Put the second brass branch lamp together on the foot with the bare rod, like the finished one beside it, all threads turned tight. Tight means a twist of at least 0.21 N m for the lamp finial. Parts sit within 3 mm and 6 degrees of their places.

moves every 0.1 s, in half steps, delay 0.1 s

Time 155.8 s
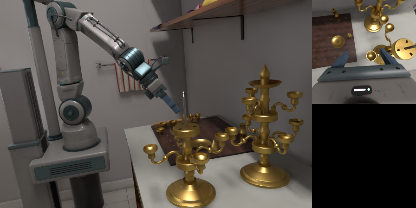C513 R512558471557582499510491401098e413462505

R527526616492460516500
R527526616494458516500
R525526616494454516500
R525524616494450514500
R525524618496446514500
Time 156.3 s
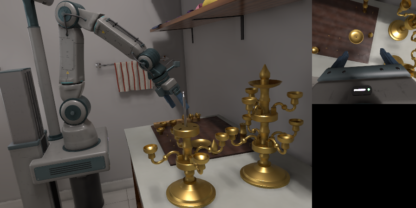C513 R519566503542590513551488415098e423463508

R525524618498446514500
R523524616500446512500
R523522616500446510500
R523522616502446508500
R525522614506446506500
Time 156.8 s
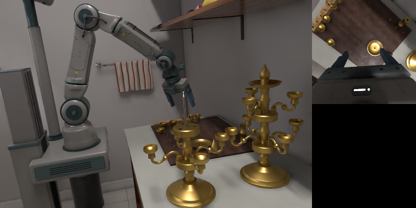C513 R525572533522593528586495449098e439467514

R525524614508450504500
R525522614508454504500
R523522616508458502500
R525522614508462502500
R525522612508466500500
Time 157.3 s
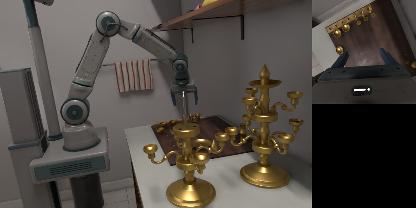C513 R531578562505592539599500486098e456476521

R527522612508470500500e558546542
R527522612508474500500e554548546
R527524612508478500500
R527530610508482500500
R527538606506484500500
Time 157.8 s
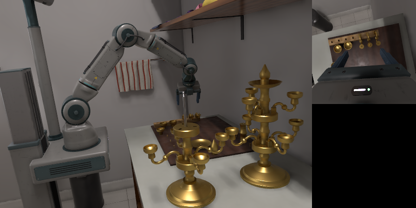C513 R537584590495589545600501509098e470489532

R520546590506486498500
R514554560504490498500
R508546528504494498500
R504524510502498500500
hold
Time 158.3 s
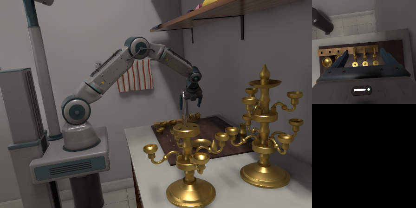C513 R541595604492588547598500517098e478500539

hold
R500500498
hold
R500500500500500500460
R500500500500500500460
R500500500500500500460
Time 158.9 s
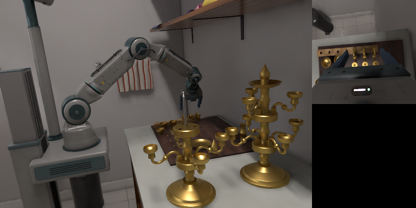C513 R541595604492588547599500517084e478500539

R500500500500500500468
hold
hold
R500504500
R498522506
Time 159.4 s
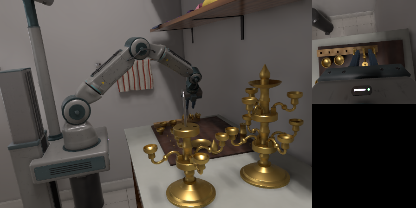C513 R541595604492588547599500517025e478501539

R496544512498500500500
R496560516
R498558516
R498548512
R498534508
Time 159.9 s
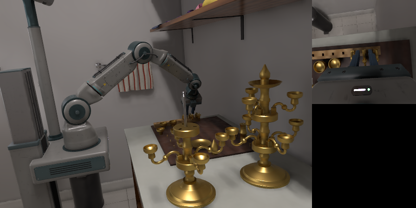C513 R540605607491588546599501517025e481506541

R498516504
R500506500
hold
hold
R500498500500500500474
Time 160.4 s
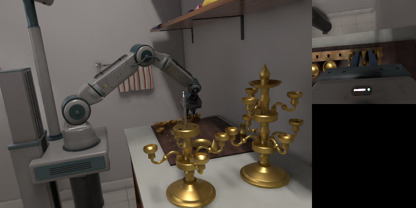C513 R540610608492588546599500517025e483509542

hold
hold
hold
R500482500
R500452498e480474502
R496426480
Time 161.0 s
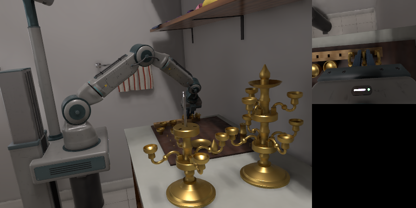C513 R540608608492588546599500517013e481507542

R488416452
R482418424500500500500
R478428408
R474440402
R473448396
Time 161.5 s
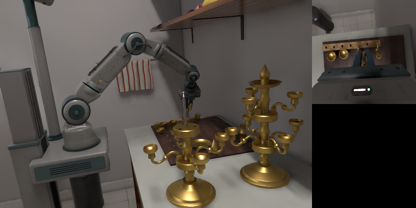C513 R536588592492588547599500517013e472490530

R473452394
R475454392
R473454394
R473454394
R473454394
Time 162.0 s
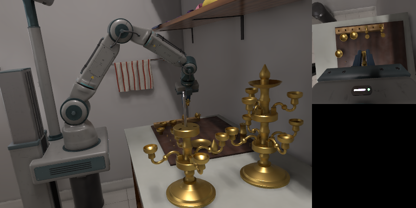C513 R530577568492588547599500517013e463480519

R475454392e454470468
R475454392498502500500
R475454394498506500500
R473456394496510502500
R475458392496514502500
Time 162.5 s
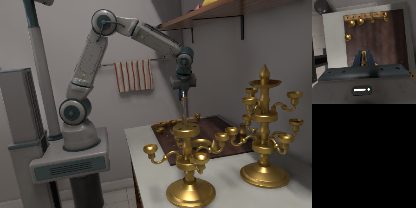C513 R523564539494588546599500514013e448471508

R475462392496518502500
R475464388496520500500
R475470388494524500500
R475474388494528502500
R475476386496534502500
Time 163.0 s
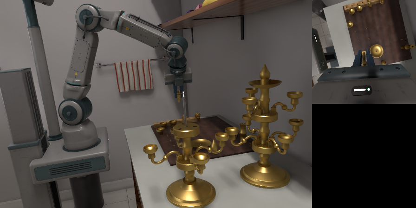C513 R517555511501590543600501496013e437467503

R475480384496538500500
R475484386496540500500
R477490390496540500500
R479492390498540500500
R477492390498540500500
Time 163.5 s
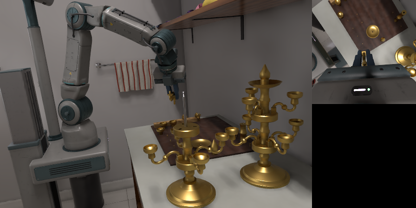C513 R512551485513591539594501466013e432466500

R477490388500540498500
R477492386500538498500
R475492384502536498500
R475492384502532498500
R475492384502528498500
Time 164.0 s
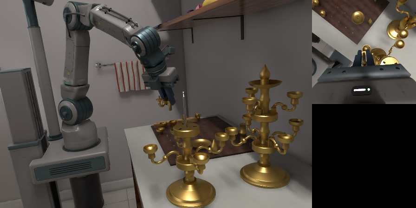C513 R506549456527591532577500437013e431466495

R477494384502522498500
R489498388502518498500
R509506398502516498500
R534514432502514498500
R552520486500510498500
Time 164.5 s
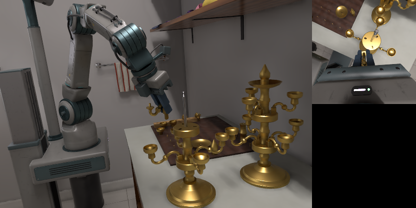C513 R503548427534589529563500423013e439471483

R548514522
R526506522
R506500506500502500500
hold
hold
